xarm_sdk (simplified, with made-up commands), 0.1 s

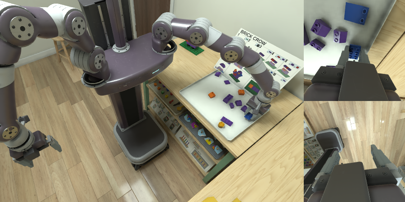R 239 -499 236, 0 0 -100, 0 -100 0, 94. L 526 470 34, 0 0 -100, 99 12 0, 31. Base. Camera 654 -273 866, -51 32 -80, 55 83 -2
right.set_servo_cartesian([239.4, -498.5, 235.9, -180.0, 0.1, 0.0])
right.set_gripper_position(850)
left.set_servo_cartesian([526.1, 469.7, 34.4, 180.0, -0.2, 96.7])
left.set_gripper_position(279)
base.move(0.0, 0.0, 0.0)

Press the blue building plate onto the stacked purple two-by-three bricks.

right.set_servo_cartesian([238.8, -498.8, 235.9, -180.0, 0.1, 0.0])
left.set_servo_cartesian([494.9, 477.3, 56.5, 180.5, -0.2, 100.7])
left.set_gripper_position(0)
